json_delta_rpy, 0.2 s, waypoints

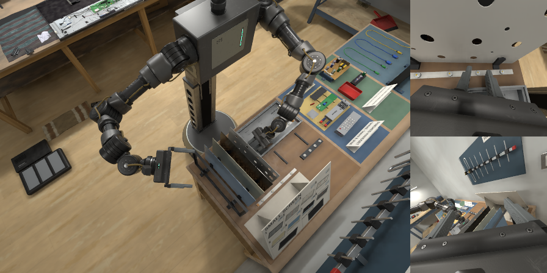R 476 -496 424, 67 74 -7, 71 -67 -23, 110. L 486 -134 67, -15 -70 -70, -98 21 0, 31. Base. Camera 689 -577 1121, -36 26 -90, 64 77 -3

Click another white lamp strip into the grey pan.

{"right": {"position": {"x": -0.1, "y": -0.1, "z": 0.0}}, "left": {"position": {"x": -1.6, "y": -3.4, "z": -6.2}, "grip": 0.26}, "base": {"forward": -0.1, "left": 0.0, "turn_left": 0.0}}
